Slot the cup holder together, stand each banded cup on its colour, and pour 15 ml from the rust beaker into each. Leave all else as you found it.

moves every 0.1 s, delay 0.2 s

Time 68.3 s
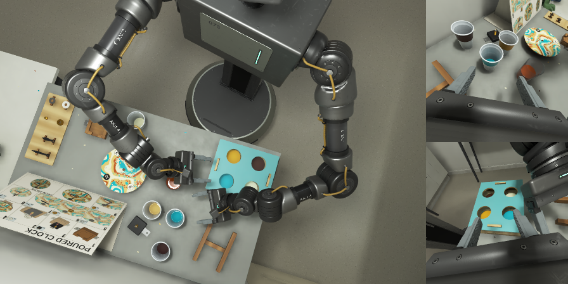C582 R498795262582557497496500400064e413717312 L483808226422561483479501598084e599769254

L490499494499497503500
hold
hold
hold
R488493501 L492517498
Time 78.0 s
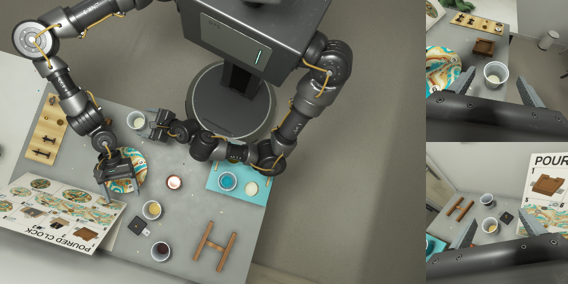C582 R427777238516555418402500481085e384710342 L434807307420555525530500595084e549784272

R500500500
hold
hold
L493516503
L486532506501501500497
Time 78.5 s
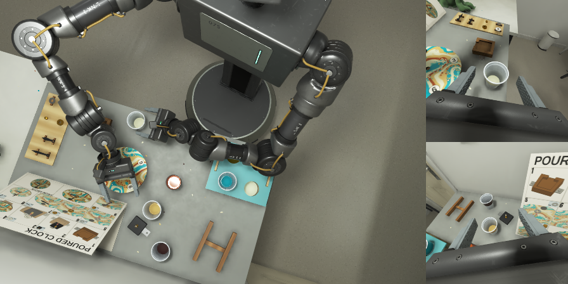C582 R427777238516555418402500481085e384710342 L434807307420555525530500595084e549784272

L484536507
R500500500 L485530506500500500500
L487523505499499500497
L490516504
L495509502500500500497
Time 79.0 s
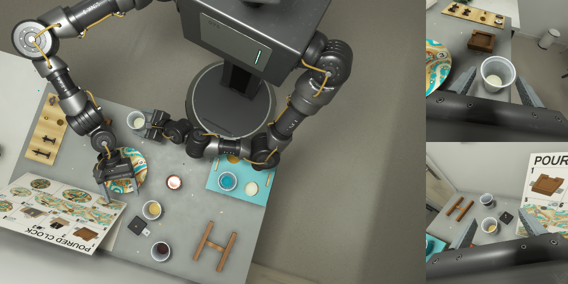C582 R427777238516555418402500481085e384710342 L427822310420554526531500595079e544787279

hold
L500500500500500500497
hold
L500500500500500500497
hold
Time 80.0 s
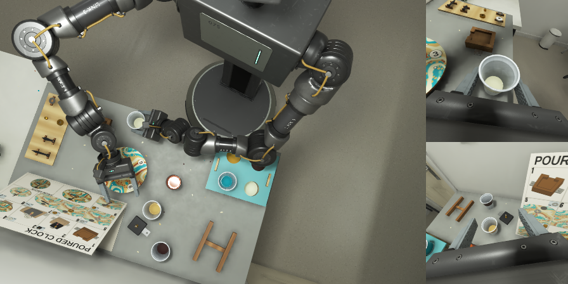C582 R427777238516555418402500481085e384710342 L425825311420554526531500595064e543788280

hold
L500499500500500500497
hold
hold
hold
L500500500500500500497
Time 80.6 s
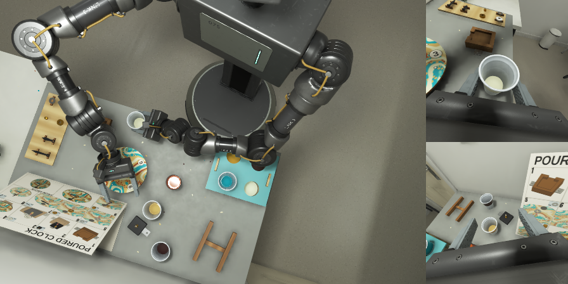C582 R427777238516555418402500481085e384710342 L425825311420555526531500595059e543788280

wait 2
L501483500
L503467498500499500500
L514462485500497500500e512494484
L528468473500495500500
L538473467501494500500
L543476467501494500500
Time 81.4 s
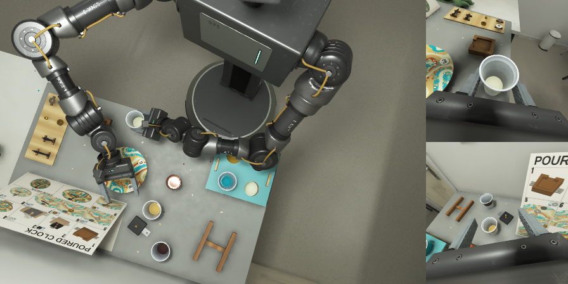C582 R427777238516555418402500481085e384710342 L427814309420555525529500596058e544785276

L545479468500494500500
L545481470500494500500
L546483472500495500500
L548484471500495500500
L549485471501495500500
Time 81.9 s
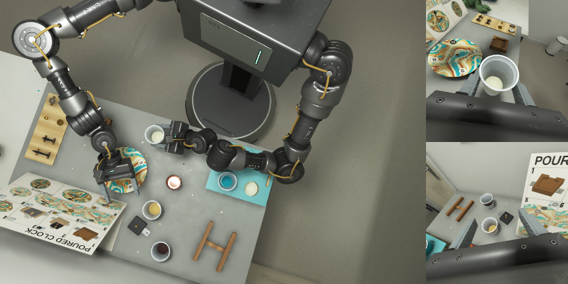C582 R427777238516555418402500481085e384710342 L449802292418555516518499598058e565782264

L550486471501495500500
L550488472500495500500
L550490474500495500500
L550491474500495500500
L551492474500495500500
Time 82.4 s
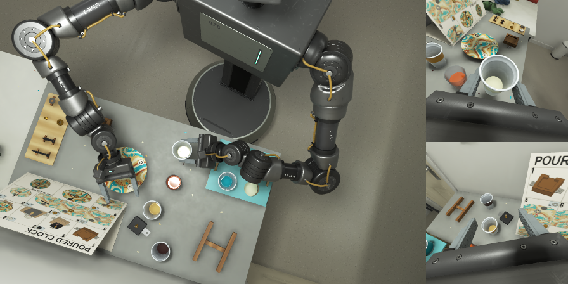C582 R427777238516555418402500481085e384710342 L475794277417554508509499600058e591775257

L551494474500495500500
L551496473500494500500
L551499473500494500500
L551500474500495500500
L551504474500494500500
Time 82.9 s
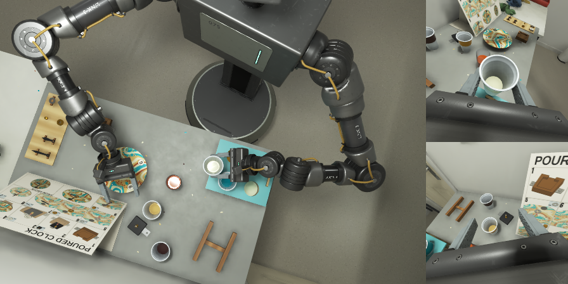C582 R427777238516555418402500481085e384710342 L505790262416555499498499600058e628760261

L550508473499494500500
L548516474499493500500
L543523476499493500500
L529530484500495500500
L515532491500497500500
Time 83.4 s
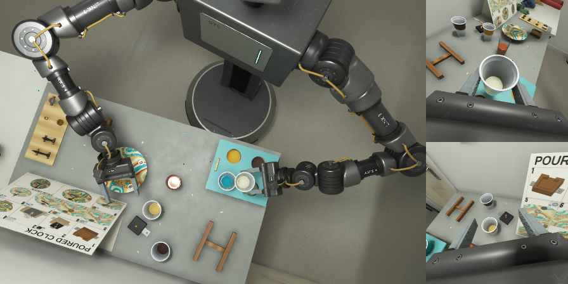C582 R427777238516555418402500481085e384710342 L531795249417555489487500599058e649744273

L504522496
hold
hold
hold
hold
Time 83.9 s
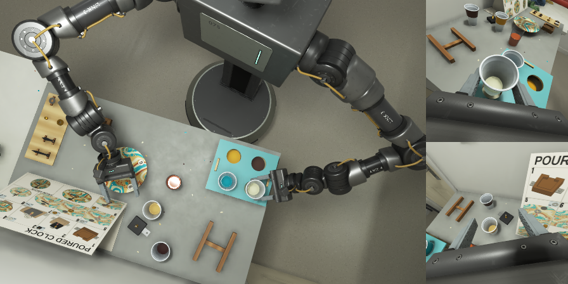C582 R427777238516555418402500481085e384710342 L537805245417555486483500599058e650746275

hold
L499511500
L498522500
L499528500
L501527499
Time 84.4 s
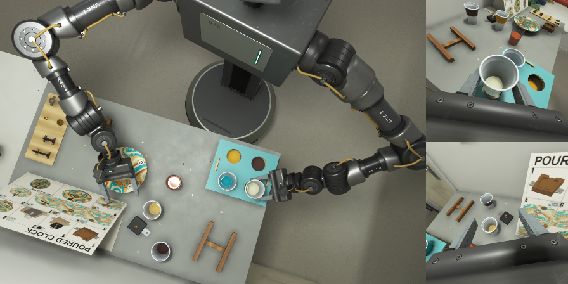C582 R427777238516555418402500481085e384710342 L536810245417555486483500599058e649750276

L502522500
L501516501500500500520
L500508501
L500503500
hold
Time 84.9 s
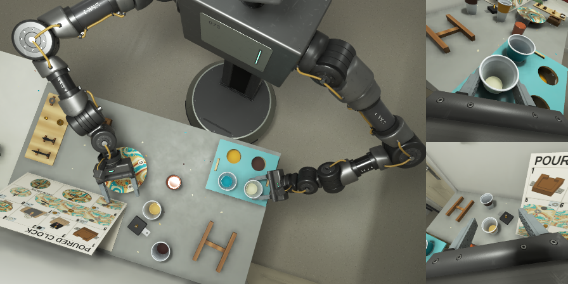C582 R427777238516555418402500481085e384710342 L537820245417554486483500599065e647755277

hold
hold
L510479502
L517461503500499500500
L502457498500498501500
L479464492501496502500
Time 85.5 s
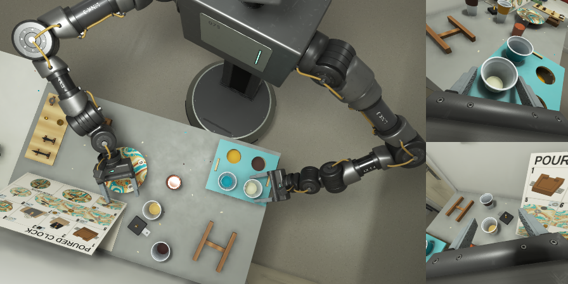C582 R427777237516555418402500481085e384710342 L540812245418555485482500598078e651748277

L461474485502494502500
L453481480502493501503
L450487478502492501500
L450491477501490501500
L450496477501489501500
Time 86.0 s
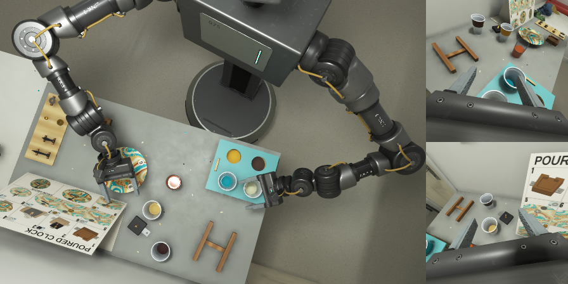C582 R427777238516555418402500481085e384710342 L524799238418553479474497596081e644753272

L451500475501489500500
L452504473500489500500
L453507473500488500503
L455509472500487499500
L455509471500486499500
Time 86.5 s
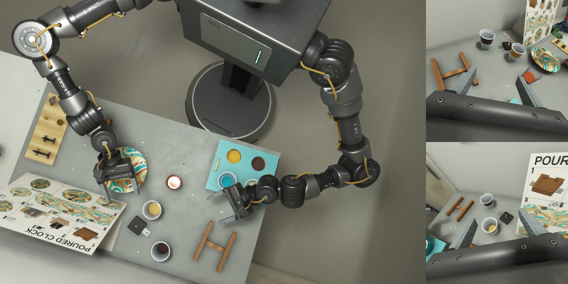C582 R427777238516555418402500481085e384710342 L496800224424553463453495588082e612772261

L456510470499486499500
L456511469499486499500
L458511468499486499500
L459509467499486498500
L459507466499486498500
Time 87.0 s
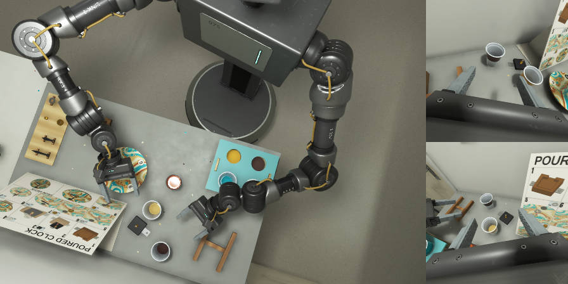C582 R427777238516555418402500481085e384710342 L475804209434554447435496576084e587778259

L462504467498487498500
L477503479499491498500
L493501492
hold
hold
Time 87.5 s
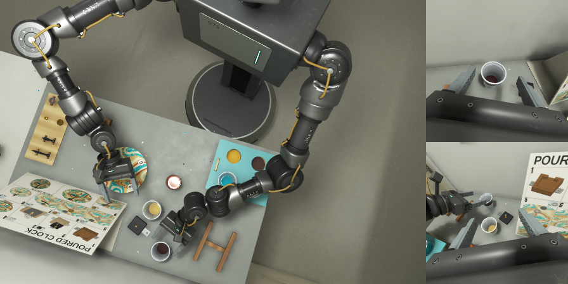C582 R426777238516555418402500481085e384710342 L457807195448555434421500562084e559774258

hold
hold
L500501499
hold
hold
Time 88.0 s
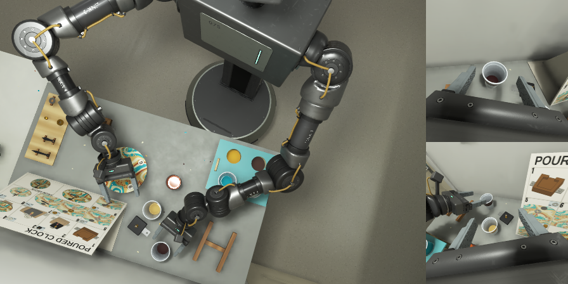C582 R427777238516555418402500481085e384710342 L457807195448555434421500562084e558774258

L501500500
hold
hold
R509519498 L495516494
R519539495 L491532489500500500497
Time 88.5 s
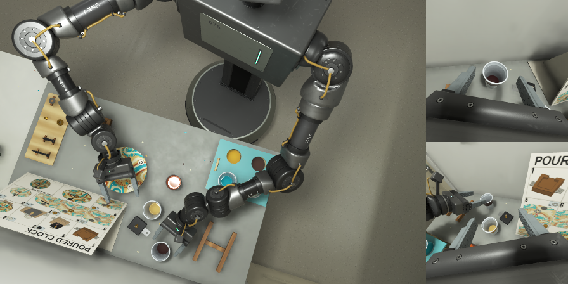C582 R427777238516555418402500481085e384710342 L458807194448555434421500562084e559774258

R524549493 L490537486
R523547493e516534481 L490530486
R524548495e518535482 L492522489499500500497
R523544496e519535484 L493516494
R514526498e512521491 L497507497500500500497
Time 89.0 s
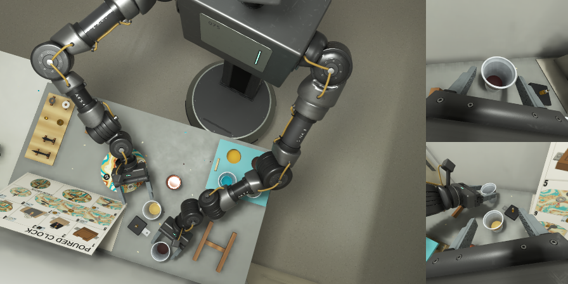C582 R437798235516555418402500481085e389723335 L453822188448555434421500562078e550773260

R505509499 L499502499
L500500500500500500497
hold
L500500500500500500497
hold
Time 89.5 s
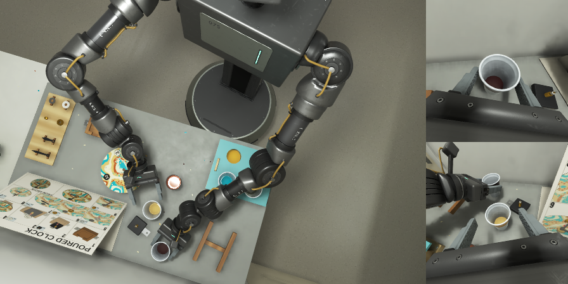C582 R442807234516555418402500481085e394733330 L452825187448554434421500562072e544772262

L500500500500500500497
hold
L501499500500500500497
hold
L500500500500500500497
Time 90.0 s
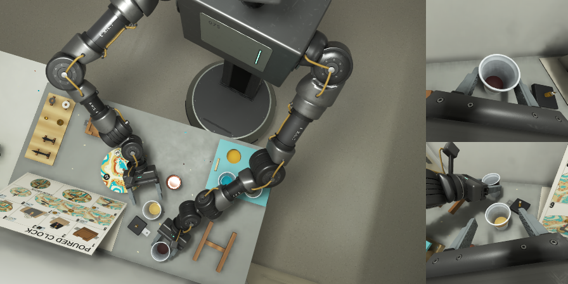C582 R442807234516555418402500481085e394733330 L452825187448554434421500562063e544772262

hold
L500500500500500500497
hold
hold
hold
hold
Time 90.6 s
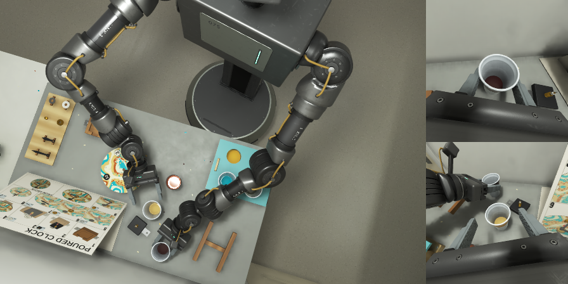C582 R442807234516555418402500481085e394733330 L452825187448554434421500562059e544772262

R501500500 L500499501
L499499501500500500497
hold
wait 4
L501484500
L503470502500501500500
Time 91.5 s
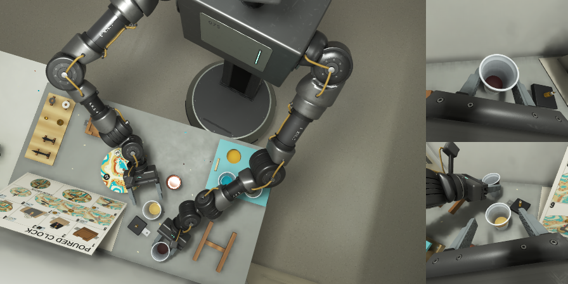C582 R442807234516555418402500481085e395733330 L452825187448554434421500562057e544772262

L514467510500507501500
R501499500 L527474521500514502500
L537478528500517502500
L539480532500517502500e564506495
L539481535500516501500
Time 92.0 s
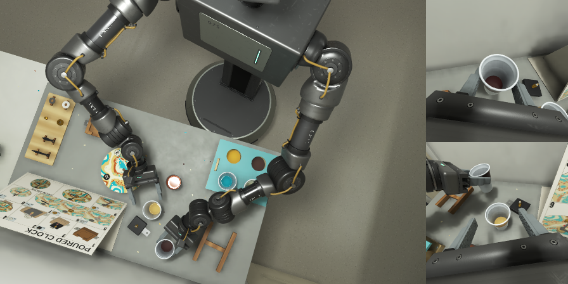C582 R442807234516555418402500481085e395733330 L459811193440554441430499571057e560773257

L538482536500515501500
L538483536500514501500
L538485536500514501500
L539486537500513501500
L540486537500513500500
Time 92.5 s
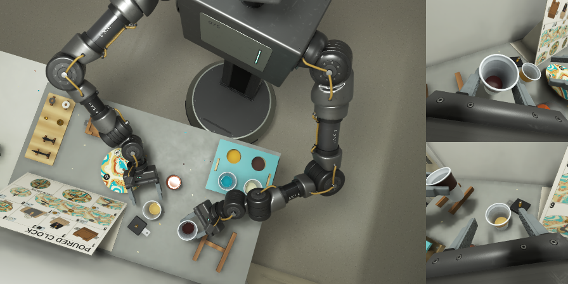C582 R442807234516555418402500481085e395733330 L479802211425552459451499587057e591773255

L540487538500513500500
L539488537500513500500
L539490538501512500500
L540491538501512500500
L541493539500512500500
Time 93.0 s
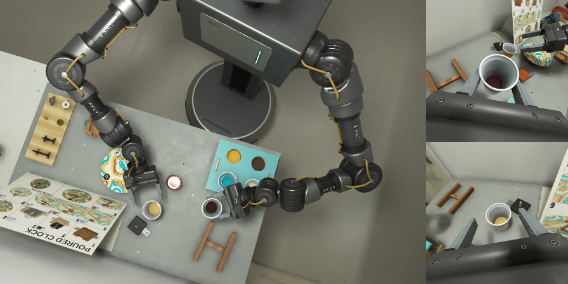C582 R442807234516555418402500481085e395733330 L500795230418552476471499596057e617765258

L541494538500512500500
L541496538500513500500
L541498538500513500500
L542503538500513499500
L542507536500513499500
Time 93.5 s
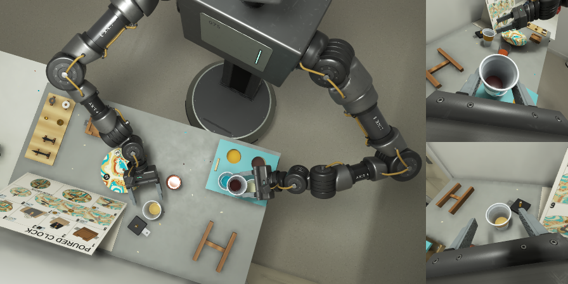C582 R442807234516555418402500481085e395733330 L524791252415552496495500600057e644748269

L542514534500514499500
L539522530500514499500
L526529520500510499500
L513530509500506499500
L504520503
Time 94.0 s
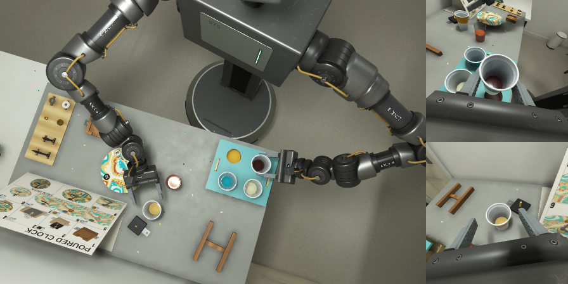C582 R442807234516555418402500481085e395733330 L542798268417554513516500599057e654735275

hold
hold
hold
hold
R502516492 L499511500
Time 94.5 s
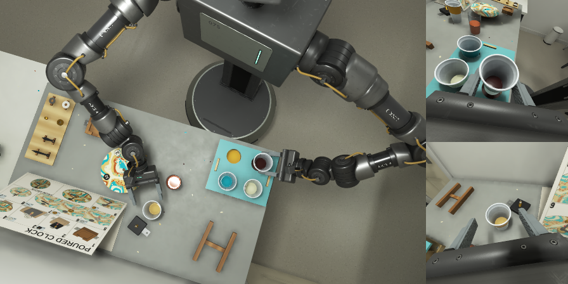C582 R442807234516555418402500481085e395733330 L544805269418554516519500598057e654738276

R504532484500500500497 L498522501
R505537482 L498529501
R504530483 L500528500
R503523487500500500497 L501522500
R502516490 L501515501
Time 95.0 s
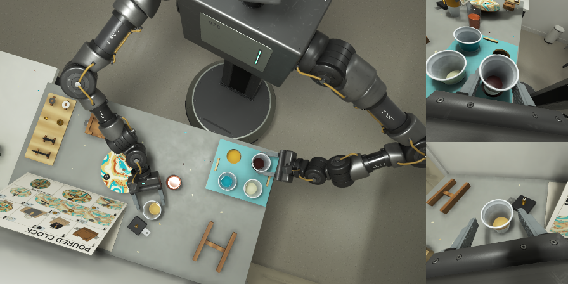C582 R443819228516555418402500481082e401741327 L544814270418554516519499598057e653743277

R500508494500501500497 L500508501
hold
R499500500500500500497
R500500501 L500500500499500500521
R500500501500500500497
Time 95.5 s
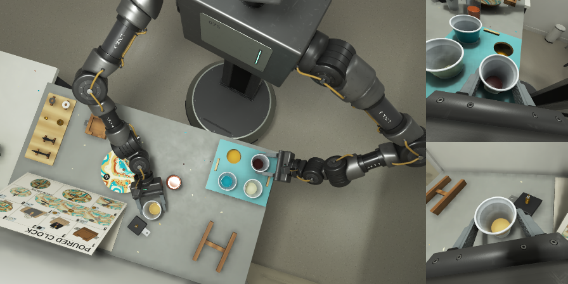C582 R444825224516555418402500481073e407747324 L544820270418554516519500598057e651748278

L500500500500500500500
R500500500500500500497
hold
R500500500500500500497
L500499501
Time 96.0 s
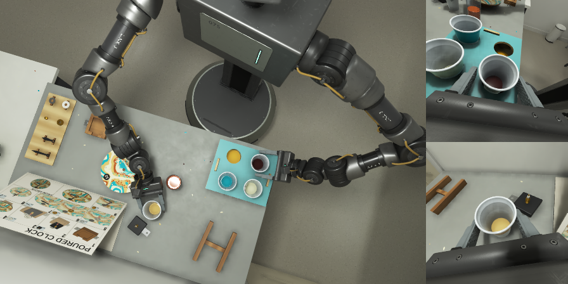C582 R444825224516555418402500481067e407747324 L544820270418554516519500598078e651748278

R500500500500500500497
hold
R500500500500500500497
hold
hold
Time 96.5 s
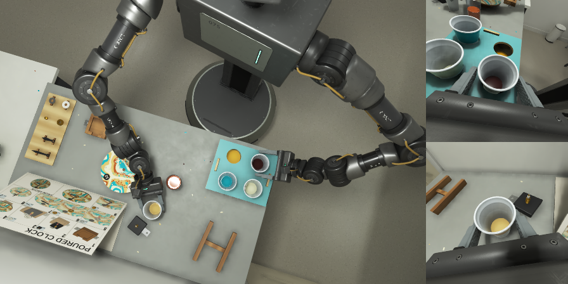C582 R444825224516555418402500481060e407747324 L544820270418554516519500598078e651748278

hold
L500500500
R499499501500500500497
hold
R500500500
hold
R500492500 L504494499
R500477500 L510482498
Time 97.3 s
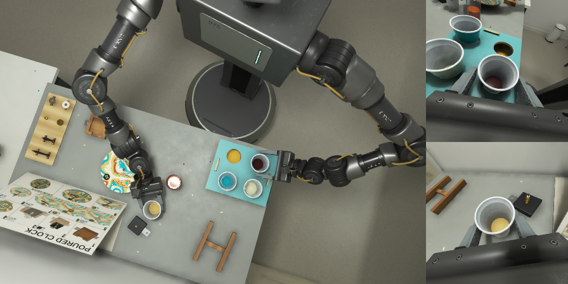C582 R444825224516555418402500481058e407747324 L544820270418554516519500598078e651748278

R505464502500497500500e487471499 L514473497
R515456507500492500500e486464499 L515470498
R525456512500489501500 L512476498
R533461517501487501500 L506488499
R538468520501486500500
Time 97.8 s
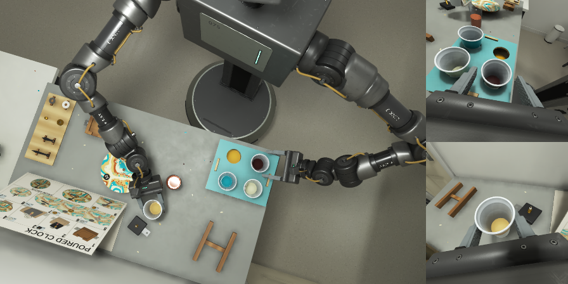C582 R450807227523555420404500472058e401733324 L550808268418555516519500598078e656734278

R541472522501487500500
R543477525501488500500
R545481527500488500500e503484495
R545486528500488500500e506488493
R546490529500489500500e509492491
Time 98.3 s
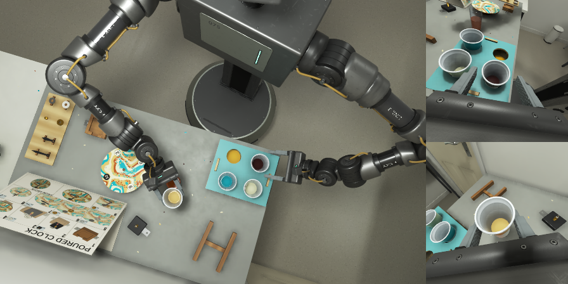C582 R471793239540556427413499451058e399722323 L550807268418554516519500598078e656734278

R546494529500490500500
R546496529500490499500
R546499530500490499500
R545502531500490500500
R544505532500490500500e518508487
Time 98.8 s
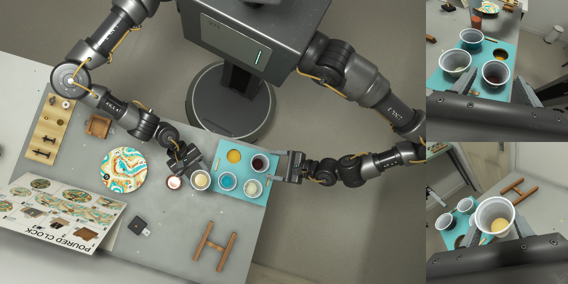C582 R495790255553556436423500436058e405721318 L550807268418554516519500598078e656734278

R543509532500490499500
R541513532500490499500
R538520533500490499500
R529525527500492499500
R516530516500495499500e510530501
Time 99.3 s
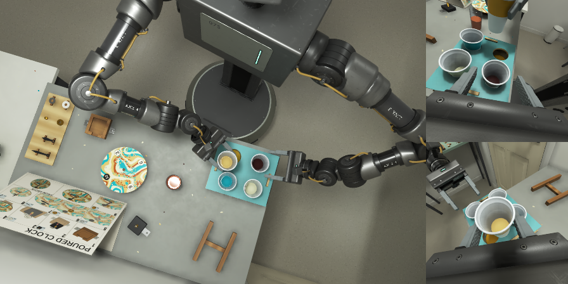C582 R516795270563555446435500424058e412727313 L550807268418554516519500598078e656734278

R505524506
R501512502
hold
hold
R500511499
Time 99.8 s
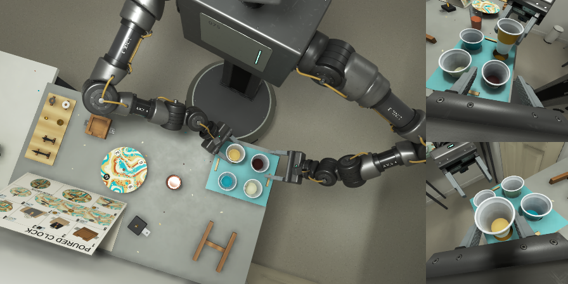C582 R522805276567555450440500420058e417739313 L550807268418554516519500598078e656734278

R500522498
R500528499
R500528500
R500522500
R500515500499500500520
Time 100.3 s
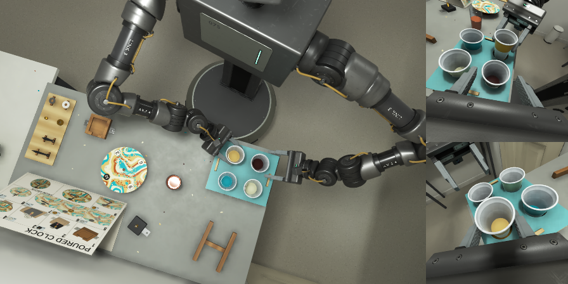C582 R522816275567555450440501420058e418748316 L550807268418554516519500598078e656734278

R500507500e500510505
hold
R499500500
hold
hold
